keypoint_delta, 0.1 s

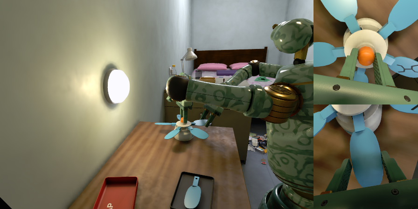R 242 467 972, -54 83 -16, -26 1 97, 55. L 125 427 942, 0 100 0, -24 0 97, 29. Base. Camera 1317, -2 34 94, 100 5 0

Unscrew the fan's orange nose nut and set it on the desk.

R500500500 L500499499498500470502501536 B500500500
